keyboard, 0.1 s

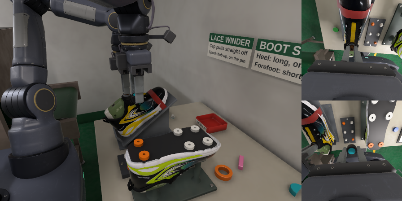R -39 188 432, 0 100 0, 33 0 -94, 31. L -92 232 584, 0 100 0, 33 0 -94, 13. Base. Camera 1247, -1 43 90, 100 2 0

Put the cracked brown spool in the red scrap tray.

R> x31 L> d2 r12 x3
